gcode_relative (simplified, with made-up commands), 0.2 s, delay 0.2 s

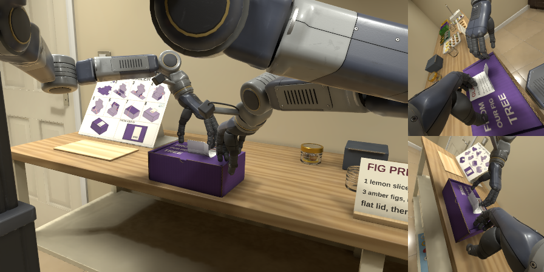R 403 -109 91, 14 12 -98, 72 67 18, 46, tips 14 16 124, 21 77 125, 4 76 123, -12 78 122, -27 80 110. L 499 31 102, -5 7 -100, -9 99 7, 74, tips 15 -3 124, 21 -90 125, 2 -94 125, -12 -91 122, -28 -92 108. Base. Camera -258 -387 329, 86 45 -23, 46 -89 2

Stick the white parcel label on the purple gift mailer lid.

T1 G91 G1 X0.0 Y0.0 Z0.0 A0.0 B0.0 C0.0 S48.6
T2 G91 G1 X-12.6 Y-2.1 Z2.5 A0.0 B0.0 C0.0 S81.2
